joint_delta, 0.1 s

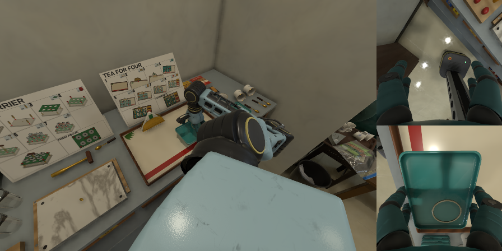R joints -45 38 50 126 57 -104 22, 230 -488 870, -1 -1 -100, 87 -50 0, 112, tips 19 -63 131, 19 67 130, -19 67 130, -19 -64 131. L joints 58 88 -44 130 -82 100 -35, 346 330 1032, 0 0 -100, 22 -98 0, 112, tips 19 66 131, 19 -66 131, -19 -66 131, -19 66 131. Torso joints 702. Base. Head -67 49. Camera 82 -72 1400, 26 -60 -75, -92 -40 0

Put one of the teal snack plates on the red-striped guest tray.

R522515412513476535559488t500518504i500473506m500470507r500529505 L501500501500502501500500 T499 B500500500
